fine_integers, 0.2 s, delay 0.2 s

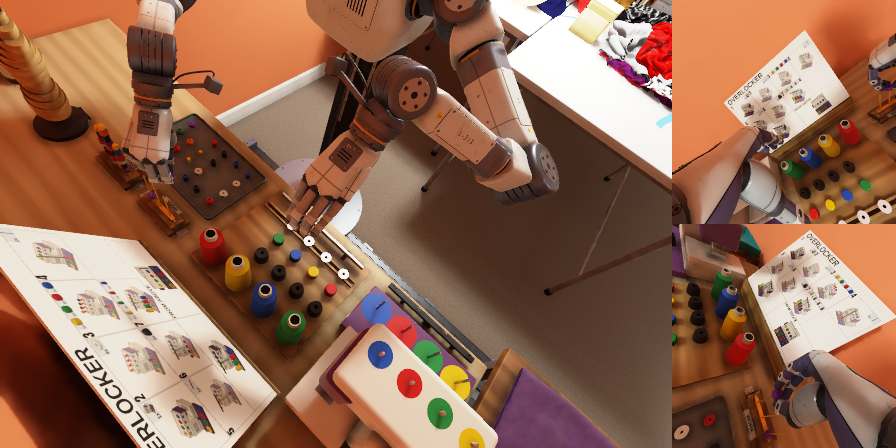R 606 -1 936, -1 0 -100, 77 64 -1, 6, tips 15 36 124, 24 61 125, 6 54 125, -10 42 57, -22 41 53. L 500 291 1074, 0 0 -100, -100 0 0, 96, tips 15 12 123, 21 -106 124, 4 -106 125, -13 -107 122, -28 -104 102. Base. Camera 790 448 1550, -50 -19 -85, -65 73 22
60612,-110,93600,-13374,-28396,98,630,1483,3595,12413,2407,6081,12540,586,5369,12477,-983,4218,5749,-2154,4103,5255,50029,29076,107385,-22223,22201,16,9600,1502,1197,12309,2111,-10565,12424,398,-10619,12530,-1255,-10691,12154,-2815,-10436,10223,0,0,0

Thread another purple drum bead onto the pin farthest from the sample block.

63047,29,89831,-13388,-28413,67,0,1682,4196,12262,2291,5525,12365,565,5171,12378,-988,4271,5744,-2120,4107,5260,50036,29035,107358,-22229,22210,10,9600,1501,1195,12309,2112,-10563,12424,398,-10617,12531,-1256,-10692,12153,-2816,-10435,10223,2,6,-1
